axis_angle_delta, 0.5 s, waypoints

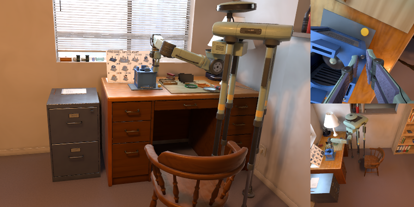R 709 -53 165, 0 0 -100, -89 46 0, 16. Base. Camera -252 1900 576, 41 -86 -31, -89 -45 5

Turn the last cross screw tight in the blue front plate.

position: -0.7 -0.1 0.0; rotation: 0.00 0.00 1.00 67.6
